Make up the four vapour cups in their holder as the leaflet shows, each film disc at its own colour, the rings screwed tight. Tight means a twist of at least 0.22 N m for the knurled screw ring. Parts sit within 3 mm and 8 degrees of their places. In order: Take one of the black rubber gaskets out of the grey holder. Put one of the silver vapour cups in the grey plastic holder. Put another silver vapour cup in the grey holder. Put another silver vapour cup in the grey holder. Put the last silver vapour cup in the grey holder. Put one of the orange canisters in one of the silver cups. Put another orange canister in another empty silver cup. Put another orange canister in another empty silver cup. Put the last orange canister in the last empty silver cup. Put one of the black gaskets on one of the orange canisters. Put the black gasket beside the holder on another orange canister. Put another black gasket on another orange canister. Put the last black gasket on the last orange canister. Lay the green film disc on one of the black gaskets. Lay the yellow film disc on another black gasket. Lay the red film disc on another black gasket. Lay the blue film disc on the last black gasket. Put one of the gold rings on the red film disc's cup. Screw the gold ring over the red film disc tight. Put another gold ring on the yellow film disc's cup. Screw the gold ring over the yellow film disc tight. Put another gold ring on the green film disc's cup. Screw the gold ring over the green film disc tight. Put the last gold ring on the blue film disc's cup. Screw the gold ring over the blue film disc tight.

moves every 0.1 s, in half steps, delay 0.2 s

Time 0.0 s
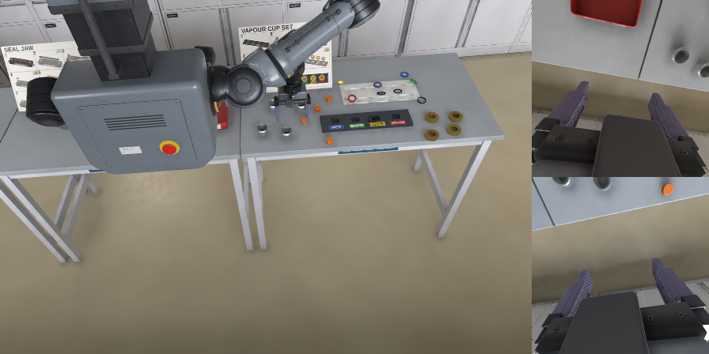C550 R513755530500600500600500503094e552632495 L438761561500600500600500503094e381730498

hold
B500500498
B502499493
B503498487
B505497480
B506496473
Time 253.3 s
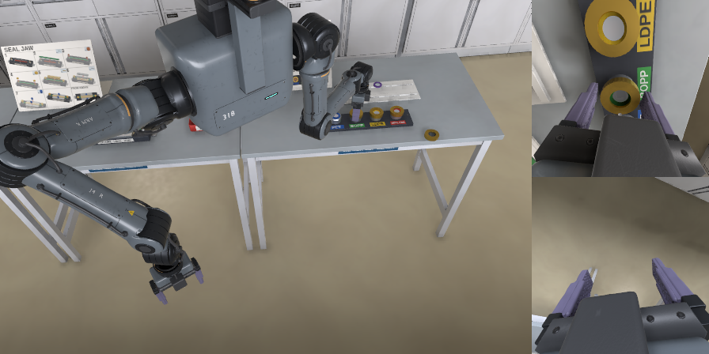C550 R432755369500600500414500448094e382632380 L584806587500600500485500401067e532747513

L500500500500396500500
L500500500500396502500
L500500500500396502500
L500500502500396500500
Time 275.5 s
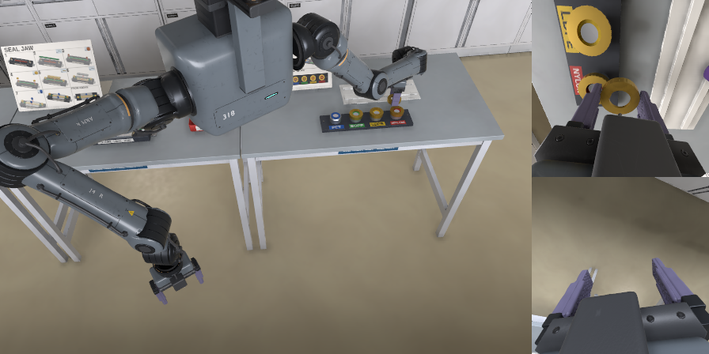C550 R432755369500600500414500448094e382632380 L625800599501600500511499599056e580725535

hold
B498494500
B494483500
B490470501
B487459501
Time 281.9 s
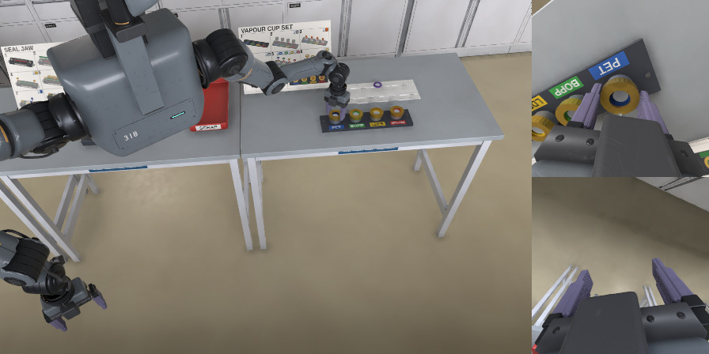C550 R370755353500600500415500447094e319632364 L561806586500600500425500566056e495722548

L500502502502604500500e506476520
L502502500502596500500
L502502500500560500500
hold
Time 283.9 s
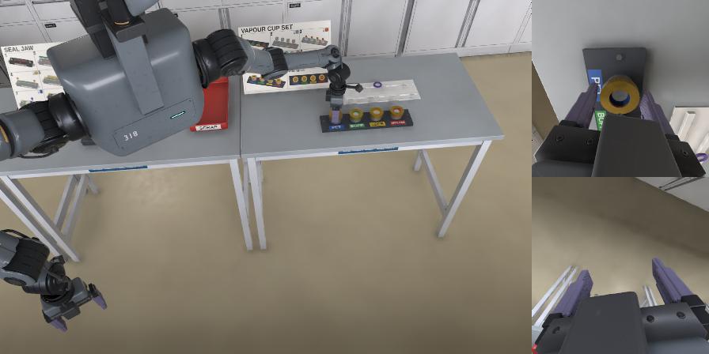C550 R370755353500600500415500447094e319631364 L562806586500600500511500599067e497714555

L500502498502396500500
L502500500500396500500e494528472
L502500502500396500500
L500502500500396500500
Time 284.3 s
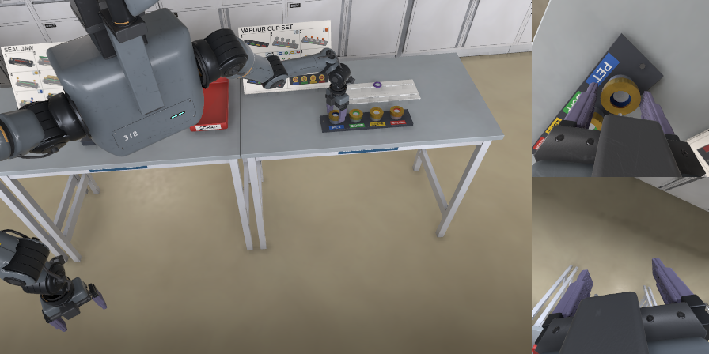C550 R370755353500600500415500447094e319631364 L562806586500600501438499578067e496719551

L500500500500396500500e493532462
L500500500500396500500
L500500498500396500500
L502500500502394502500
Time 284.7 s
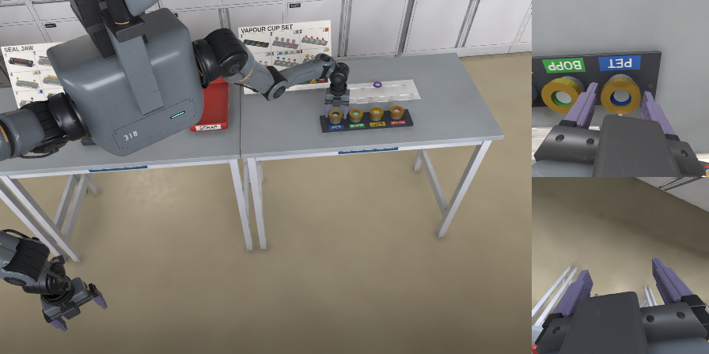C550 R370755353500600500415500447094e319631364 L562806586500600500401500510067e495725544

L502500500502394502500
L502500502502396500500
L498500502500396500500
L500500500500398500500
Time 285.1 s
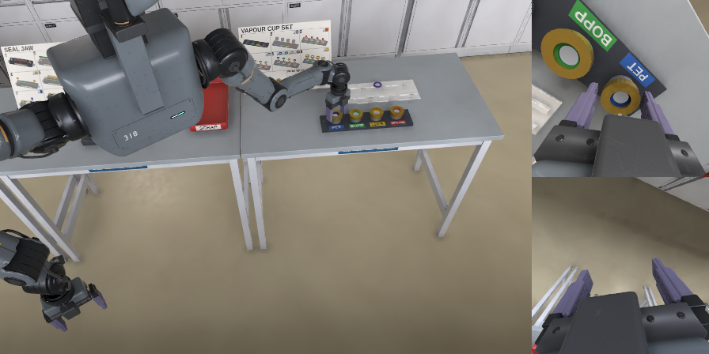C550 R370755353500600500415500447094e319631364 L562806586499600500424500435067e495731535

L502500500502398500500
L500500500502396500500
L498500500500396500500
L500500500500396500500
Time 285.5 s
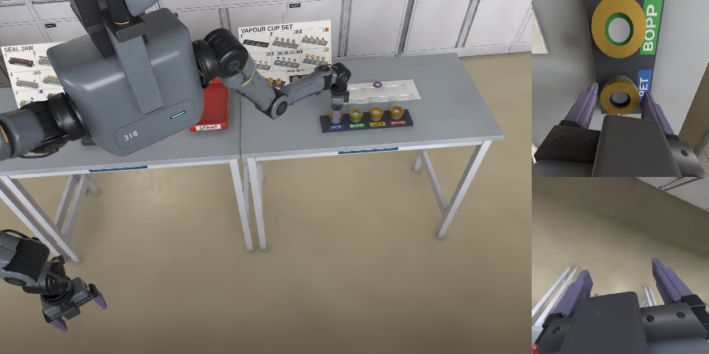C550 R370755353500600500415500447094e319631364 L562806586500600500493500400067e496734529

L502500502502396502500
L500500500502396502500
L500500500500398500500
L500500500500396500500
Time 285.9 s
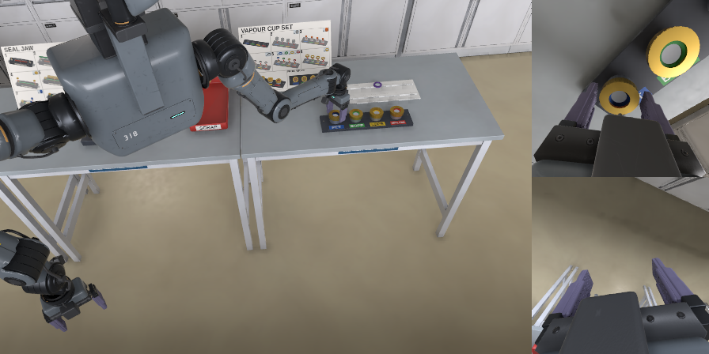C550 R370755353500600500415500447094e319631364 L562807586500600500567500426067e497735525

L500500502500396500500
L500500500500396500500
L500500500500396502500
L500498500502396502500
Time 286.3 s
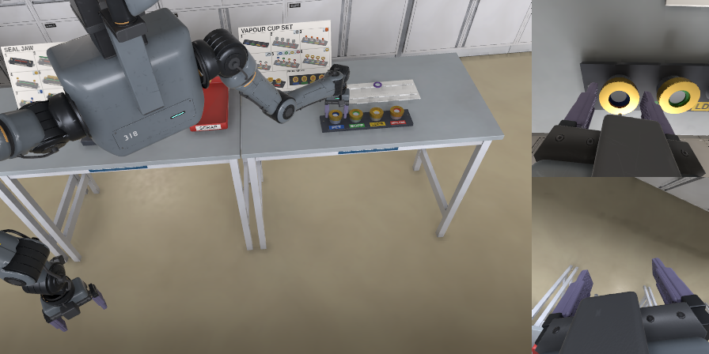C550 R370755353500600500415500447094e319631364 L562807586500600499600499496067e502734523

L500498500502396500500
L500500500500396500500
L500500500500396502500
L500500500500396502500
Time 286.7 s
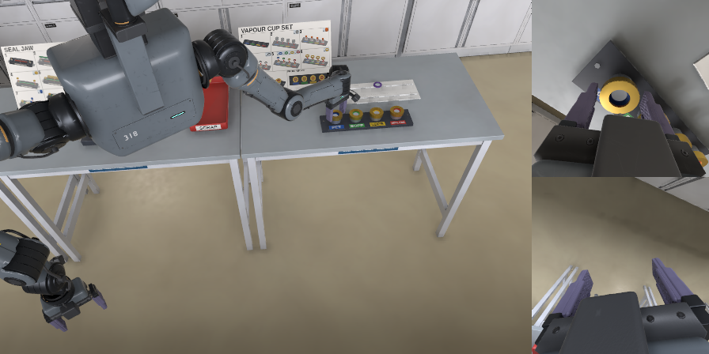C550 R370755353500600500415500447094e319631364 L562806586501600500572499569067e508731521

L500500498500396500500
L500500500500396500500
L500500500500414502500
L500498500500454502500
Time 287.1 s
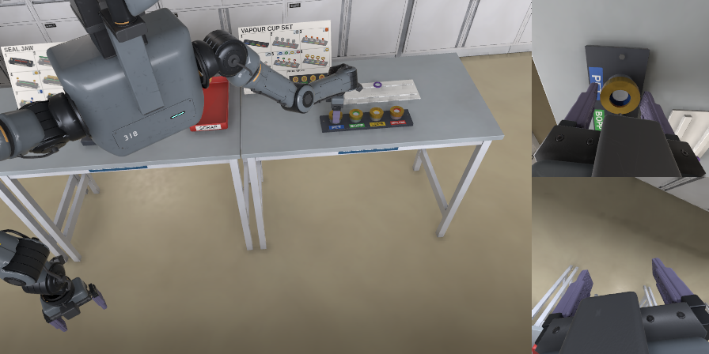C550 R370755353500600500415500447094e319631364 L562806586501600500500500600067e517724522

L500500500
hold
hold
hold
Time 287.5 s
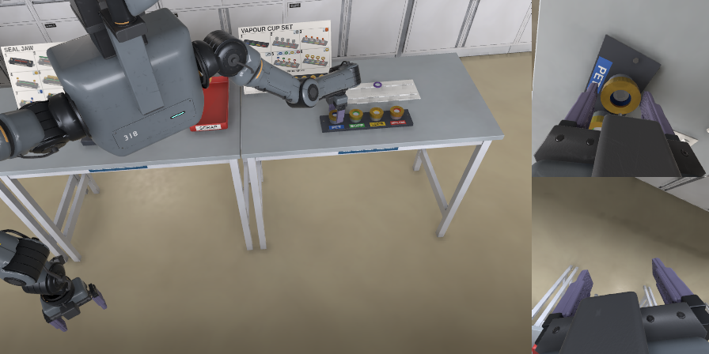C550 R370755353500600500415500447094e319631364 L562807586500600500470500595067e521721522

hold
hold
L500500502
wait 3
L500500500500500500478
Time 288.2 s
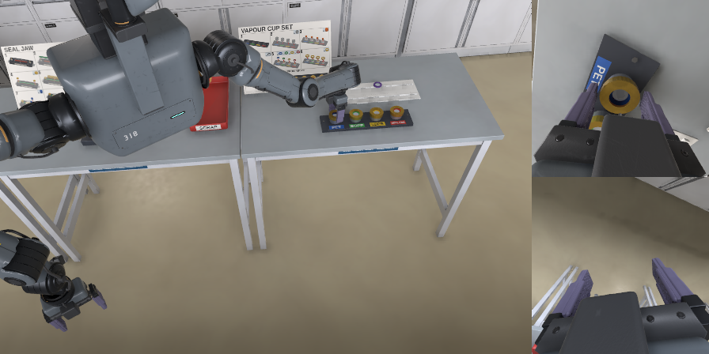C550 R370755353500600500415500447094e319631364 L562806586500600500470500596067e521720523

hold
hold
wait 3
L500500500500516500500
L500500500500556500500
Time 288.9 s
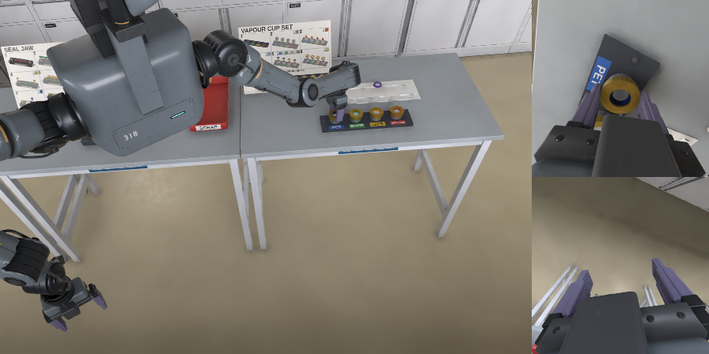C550 R370755353500600500415500447094e319631364 L562806586500600500470500596056e521720523

L500500500500590500500
L498500502500604500500
L498500502500606500500
L500500502500606500500
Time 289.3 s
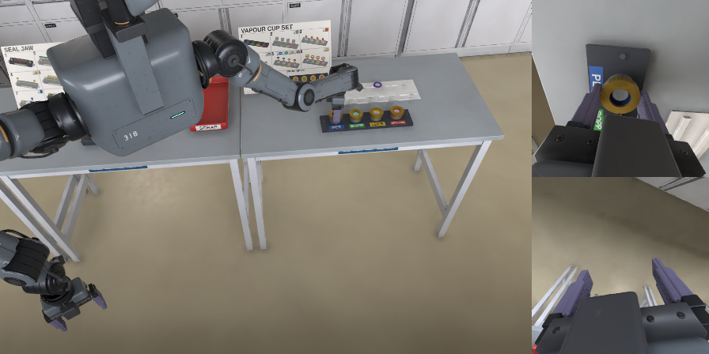C550 R370755353500600500415500447094e319631364 L562806586500600500518500598056e518723522

L500500502500606500500
L500500502500606500500
L500500502502604498500
L500500502502604498500
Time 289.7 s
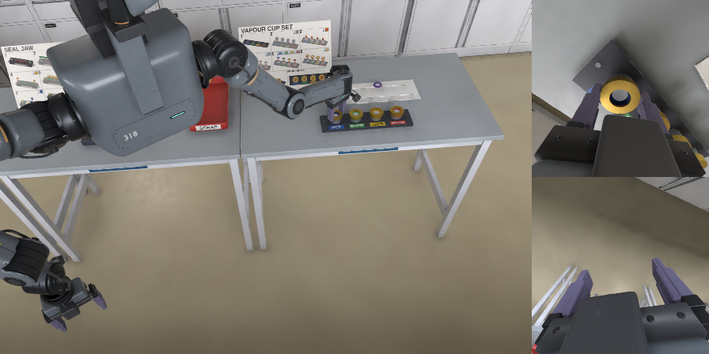C550 R370755353500600500415500447094e319631364 L562807586499600499583501555056e510729522

L500500504500606500500
L500500504500606500500
L500500504502606500500
L502500502502604500500
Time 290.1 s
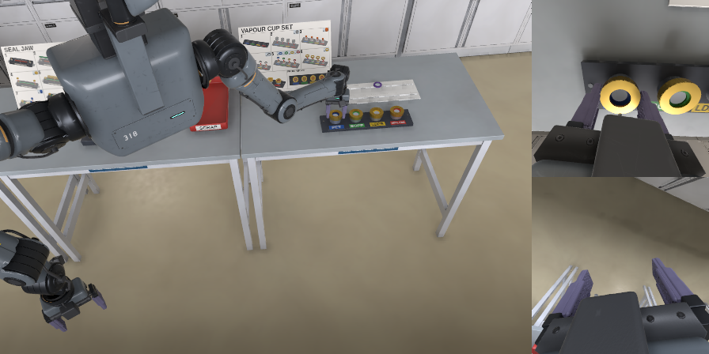C550 R370755353500600500415500447094e319631364 L562807586500600499598500478056e502733523

L502500502500604500500
L502500502500606500500
L502500502500604498500
L502500502500604498500
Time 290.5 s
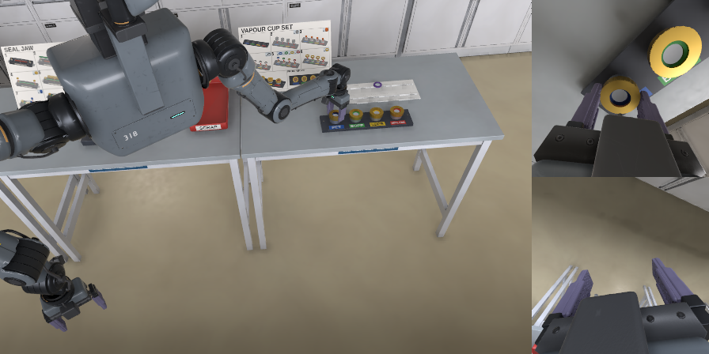C550 R370755353500600500415500447094e319631364 L562807586499600500553500415056e498735524

L502500502500604498500
L502500502500604500500
L502500502500606500500
L502500502500606498500
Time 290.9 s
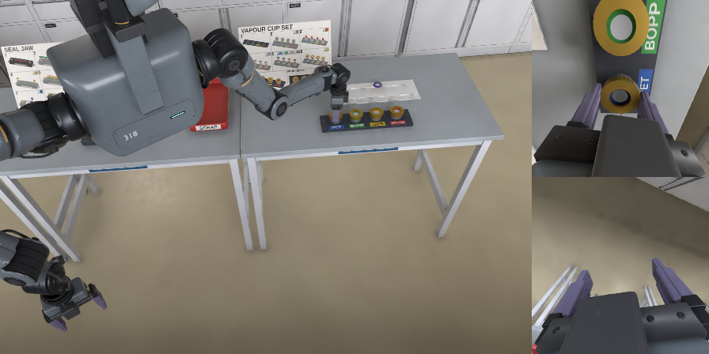C550 R370755353500600500415500447094e319631364 L561807586500600500476500403056e495734528

L502500500502604498500
L502500500502604500500
L502500500500604500500
L502500500500604500500
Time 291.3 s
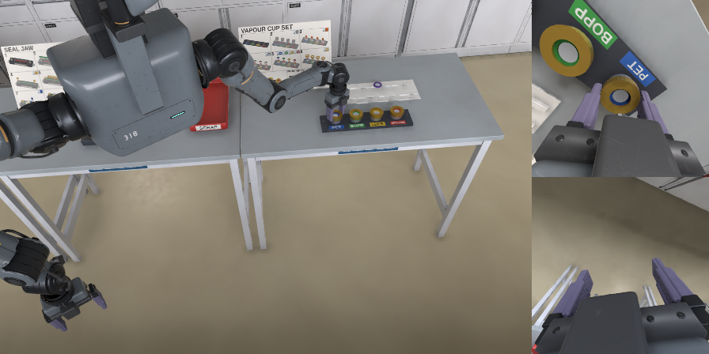C550 R370755353500600500415500447094e319631364 L562807586500600500413500450056e495732534

L502500500500604500500
L502500500498604500500
L502500500498604500500
L500500500500602498500e504474528
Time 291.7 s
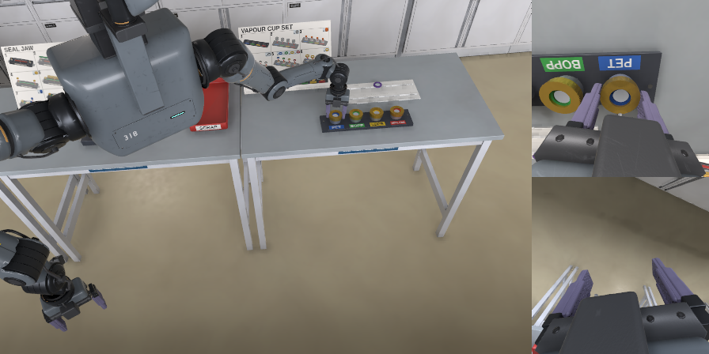C550 R370755353500600500415500447094e319631364 L562807586499600500404499528056e495725544

L500500500500602498500
L500500500500604500500
L500500500500606500500e508476521
L500500500500604500500
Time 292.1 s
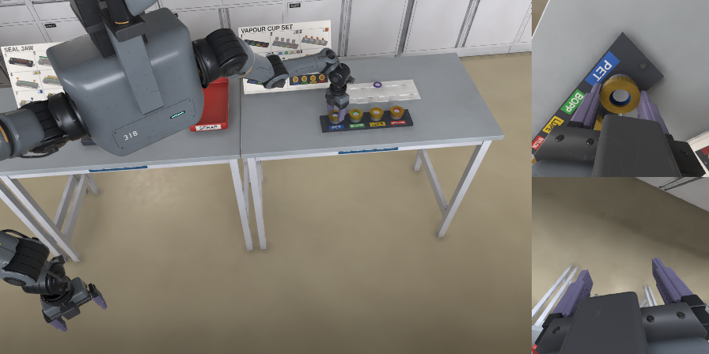C550 R370755353500600500415500447094e319631364 L562807586500600500452500588056e497719551

L500500500500586500500
L500500500500548500500
hold
hold
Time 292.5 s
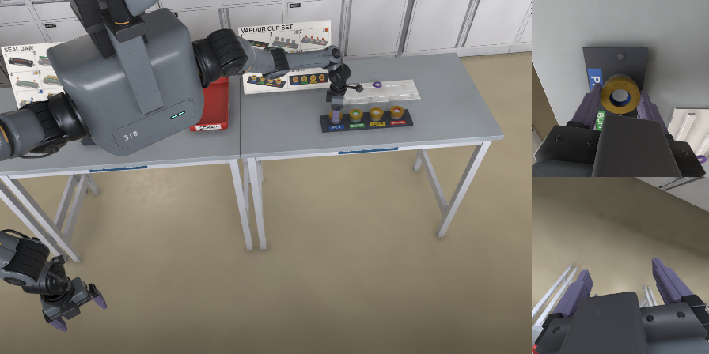C550 R370755353500600500415500447094e319631364 L562807586500600500519500598056e499713555

L498500502
L498500502500500500514
L498500502500500500511
hold
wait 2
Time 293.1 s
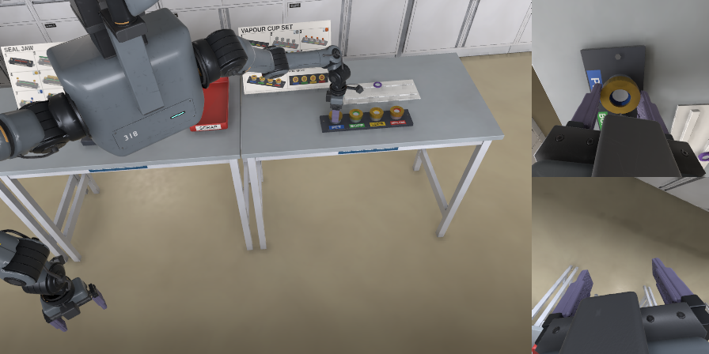C550 R370755353500600500415500447094e319631364 L562807586500600500522500598056e498713555

hold
L502500498500484500500
L502500500500442500500e495518488
L502500500500408500500
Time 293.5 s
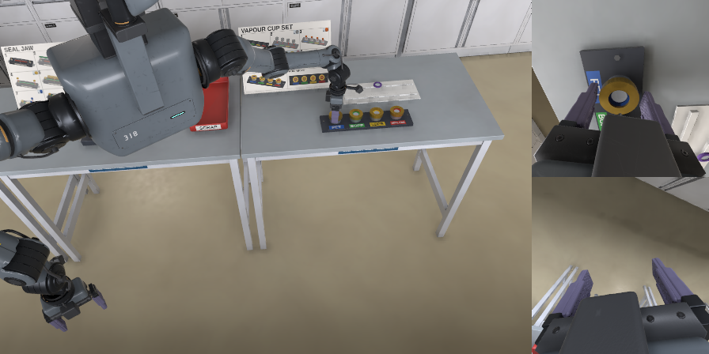C550 R370755353500600500415500447094e319631364 L562807586500600500517500599067e498713555

L498500498500396500500
L500498500500396500500e492528477
L500500500500396500500
L500502498500396500500
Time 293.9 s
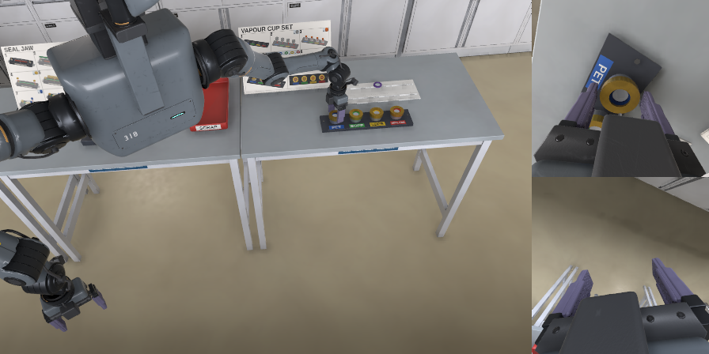C550 R370755353500600500415500447094e319632364 L562807586500600500454500589067e497717553

L500502500500396502500e493530466
L500500500500396502500
L500500498502394500500
L502500500502396500500
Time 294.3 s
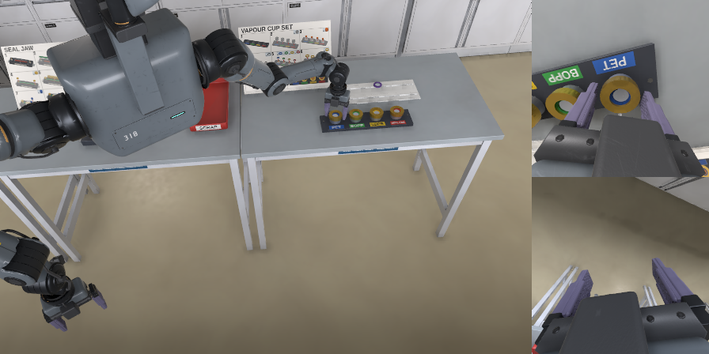C550 R370755353500600500415500447094e319632364 L562807586500600499404500529067e496723546

L500502500500396500500
L500500502500396500500
L500500500500396500500
L500500500502396502500
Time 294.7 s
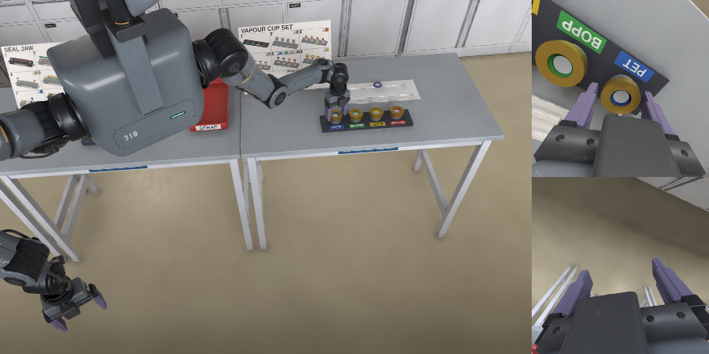C550 R370755353500600500415500447094e319632364 L562807586500600500418500443067e495731536

L500500500502396502500
L502500500500396500500
L500502500500396500500
L500500500502396500500
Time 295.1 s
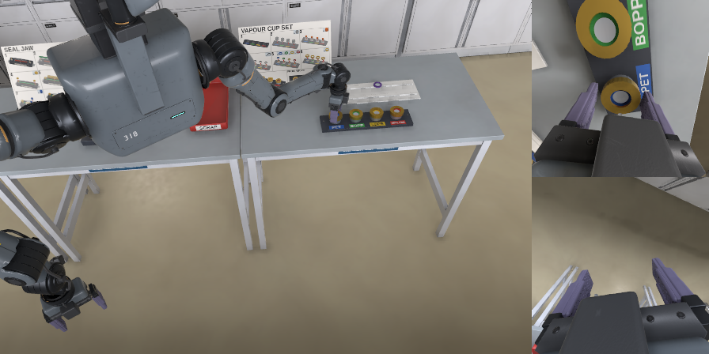C550 R370755353500600500415500447094e319632364 L562807586500600500475500403067e495733531

L500498500502398500500
L500500500500396500500
L500500500500396500500
L502500500500396502500
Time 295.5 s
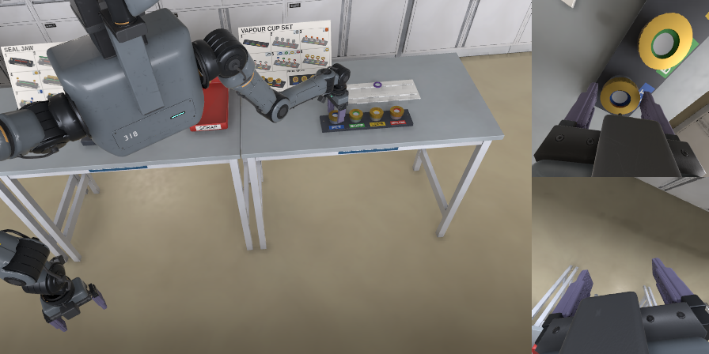C550 R370755353500600500415500447094e319632364 L562807586500600500560500420067e497735525

L502500500500396502500
L502500500502398500500
L498500500502396500500
L498500500500396500500
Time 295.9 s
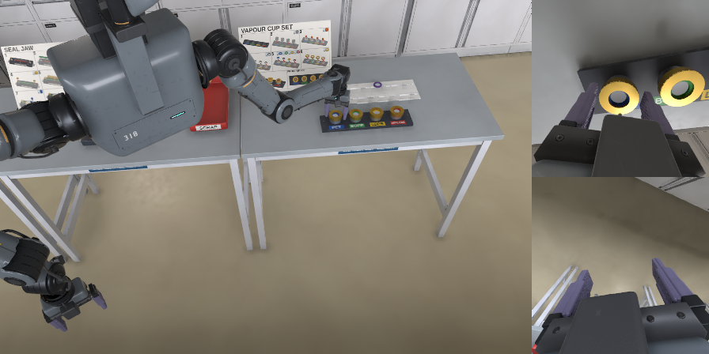C550 R370755353500600500415500447094e319632364 L562807586500600500597500478067e500734523

L500500502500396500500e540478499
L502500502500396502500
L502498500500396502500
L500500500500398500500
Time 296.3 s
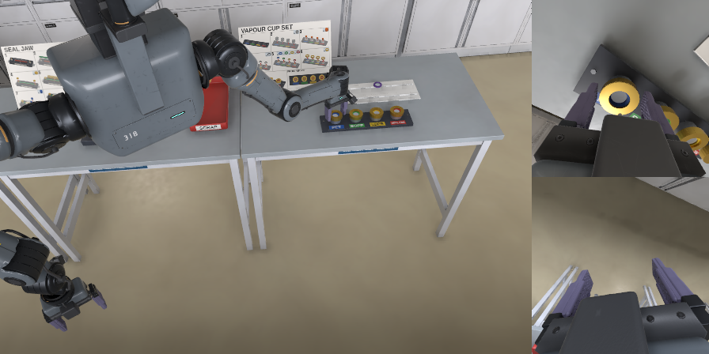C550 R370755353500600500415500447094e319631364 L562807586500600500578500563067e509730522

L498500500500398500500
L500500500500396502500
L502498500500396502500
L500498500500412500500
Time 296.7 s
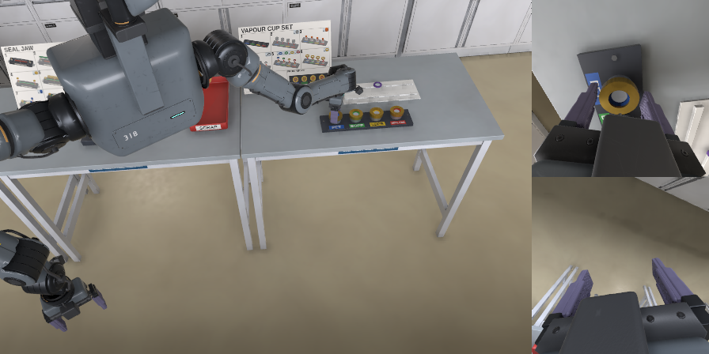C550 R370755353500600500415500447094e319631364 L562807586500600500520500598067e516725522

L498500498500454500500
L500502498500488502500
hold
hold
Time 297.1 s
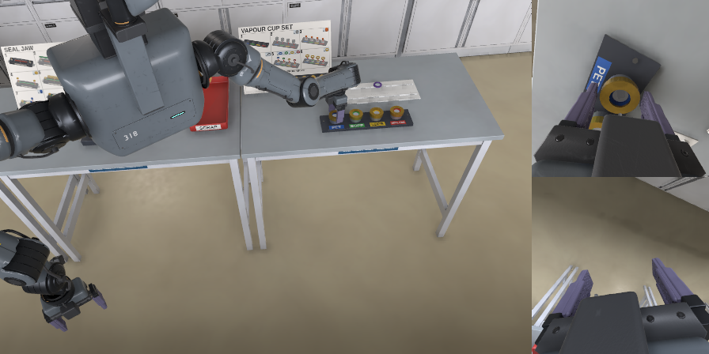C550 R370755353500600500415500447094e319631364 L562807586500600500469500595067e521720523

L498500500500500500478
L498500500
L500500500
hold
